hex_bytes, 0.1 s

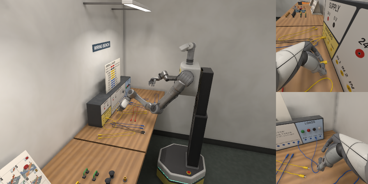R 179 749 2108, -46 80 -39, -65 0 76, 12, tips 16 31 122, 18 71 124, 7 47 80, -11 44 71. L -193 864 1636, -54 80 26, 20 -18 96, 0, tips 18 -40 122, 19 -62 123, 7 -49 68, -11 -47 60. Base. Camera 932, 1 37 93, 100 -2 0

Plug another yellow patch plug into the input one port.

8067FF803800800800E1480080080080080080080080080080080080082A7FC856800800800FFF800800800800800800800800800800800800800800800
